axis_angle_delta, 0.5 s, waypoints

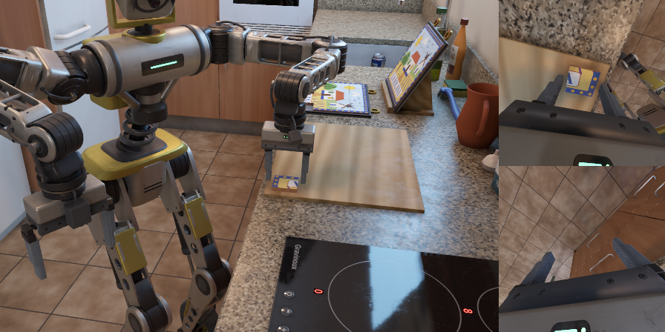R 410 -396 72, 0 0 -100, 0 100 0, 110. L 423 97 37, -1 0 -100, -80 -60 1, 67. Base. Camera 1072 -652 584, -63 62 -47, 69 72 1

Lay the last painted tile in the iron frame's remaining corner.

right position: 0.0 0.0 0.0
left position: 0.0 0.0 -0.9; rotation: 0.63 -0.77 -0.15 0.1
